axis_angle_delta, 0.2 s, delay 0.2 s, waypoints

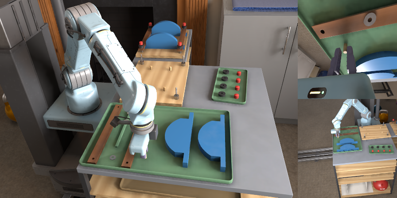R 458 -392 36, 0 0 -100, -1 100 0, 15. Base. Camera 638 -971 654, -21 79 -58, 98 21 -6

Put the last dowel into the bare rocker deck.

position: 0.0 0.0 0.0; rotation: -0.26 0.90 0.36 0.5; gripper: 0.0
base: 0.0 0.0 0.0
